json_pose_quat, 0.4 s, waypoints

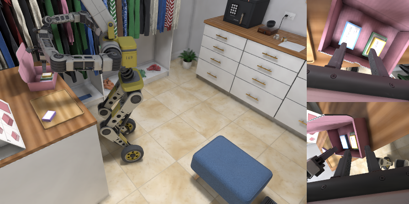R 500 -201 1008, 22 63 -75, -2 -76 -65, 30. L 489 11 962, 24 2 -97, 16 -99 2, 48. Base. Camera 140 1350 1676, -23 -74 -63, -96 26 4
{"right": {"position": [0.500, -0.201, 1.008], "rotation": [0.341, -0.934, 0.047, -0.102], "gripper": 0.030}, "left": {"position": [0.489, 0.011, 0.962], "rotation": [0.000, -0.989, -0.082, -0.123], "gripper": 0.048}, "base": [0.000, 0.000, 0.000]}

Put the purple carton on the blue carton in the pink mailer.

{"left": {"position": [0.468, 0.162, 0.961], "rotation": [0.001, -0.952, -0.298, -0.071]}}
